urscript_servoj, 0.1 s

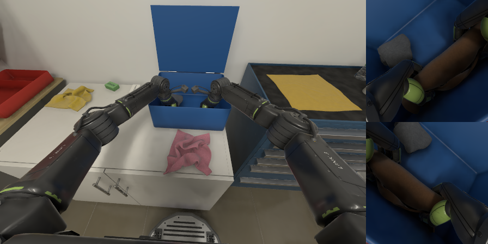R joints 73 14 -78 49 74 -70 30, 601 -76 32, -44 11 -89, 89 15 -42, 29, tips 15 25 124, 21 69 125, 4 69 125, -13 69 122, -28 71 109. L joints 69 11 -68 47 67 -74 27, 602 72 32, -45 -11 -89, -89 16 43, 30, tips 15 -24 124, 21 -69 126, 4 -69 126, -13 -69 122, -28 -71 109. Torso joints 395. Base. Head 3 49. Camera 103 4 581, 66 3 -75, 5 -100 0
servoj([1.2671, 0.2380, -1.3600, 0.8533, 1.2974, -1.2206, 0.5187]) # right
rq_move(178) # right
set_thumb([0.015, 0.025, 0.124]) # right
set_index([0.021, 0.069, 0.125]) # right
set_middle([0.004, 0.069, 0.125]) # right
set_ring([-0.013, 0.069, 0.122]) # right
set_little([-0.028, 0.071, 0.109]) # right
servoj([1.2026, 0.2004, -1.1806, 0.8214, 1.1612, -1.2882, 0.4698]) # left
rq_move(175) # left
set_thumb([0.015, -0.024, 0.124]) # left
set_index([0.021, -0.069, 0.126]) # left
set_middle([0.004, -0.069, 0.126]) # left
set_ring([-0.013, -0.069, 0.122]) # left
set_little([-0.028, -0.071, 0.109]) # left
set_torso([0.395])
set_base([0.000, 0.000, 0.0000])
set_head([0.0493, 0.8502])

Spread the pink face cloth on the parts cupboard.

servoj([1.2683, 0.2370, -1.3594, 0.8511, 1.2978, -1.2215, 0.5173]) # right
rq_move(160) # right
set_thumb([0.015, 0.020, 0.124]) # right
set_index([0.021, 0.073, 0.125]) # right
set_middle([0.004, 0.073, 0.125]) # right
set_ring([-0.013, 0.074, 0.122]) # right
set_little([-0.028, 0.075, 0.109]) # right
servoj([1.2043, 0.1976, -1.1799, 0.8151, 1.1619, -1.2880, 0.4666]) # left
rq_move(159) # left
set_thumb([0.015, -0.020, 0.124]) # left
set_index([0.021, -0.073, 0.126]) # left
set_middle([0.004, -0.073, 0.126]) # left
set_ring([-0.013, -0.074, 0.122]) # left
set_little([-0.028, -0.076, 0.109]) # left
set_base([0.000, 0.000, 0.0002])
set_head([0.0479, 0.8497])
